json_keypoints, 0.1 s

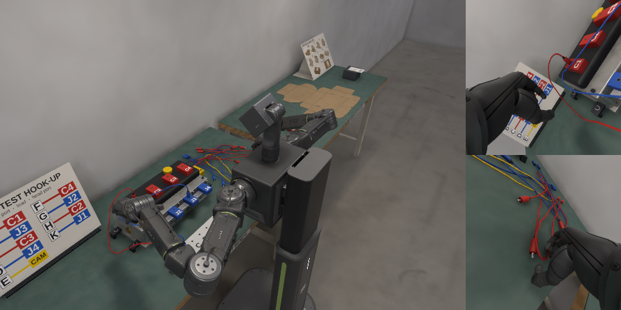R 383 -492 11, 0 0 -100, 86 51 0, 19, tips 14 17 91, 14 62 91, 5 37 62, -9 34 55, -18 33 50. L 379 428 237, 30 12 -95, -92 29 -26, 15, tips 12 -20 105, 13 -59 105, 5 -36 62, -8 -34 55, -18 -33 50. Base. Camera -448 920 1137, 48 -66 -58, -81 -59 1
{"right": {"points": [383.1, -492.1, 130.7, 366.0, -501.6, 10.7, 399.9, -481.7, 10.7], "thumb": [13.8, 17.2, 90.8], "index": [14.2, 61.7, 91.3], "middle": [5.0, 36.7, 62.4], "ring": [-8.7, 33.9, 55.1], "little": [-18.0, 32.7, 50.1]}, "left": {"points": [342.7, 413.8, 350.4, 363.0, 432.9, 232.4, 394.8, 422.9, 241.3], "thumb": [12.1, -20.3, 104.5], "index": [12.7, -58.6, 105.4], "middle": [5.1, -36.2, 61.9], "ring": [-8.2, -34.1, 55.4], "little": [-17.8, -32.9, 50.3]}, "base": [0.0, 0.0, 0.000]}

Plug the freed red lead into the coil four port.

{"right": {"points": [382.8, -491.9, 146.2, 365.7, -501.5, 26.2, 399.7, -481.5, 26.2], "thumb": [13.9, 17.2, 90.8], "index": [14.2, 61.5, 91.2], "middle": [5.2, 36.4, 61.7], "little": [-17.3, 32.6, 49.9]}, "left": {"points": [342.7, 413.6, 350.5, 363.0, 432.8, 232.6, 394.6, 422.8, 241.4], "thumb": [12.3, -20.5, 104.5], "index": [12.6, -58.6, 105.4], "middle": [5.1, -36.4, 62.1], "little": [-18.0, -33.3, 49.8]}, "base": [-0.1, 0.1, 0.000]}
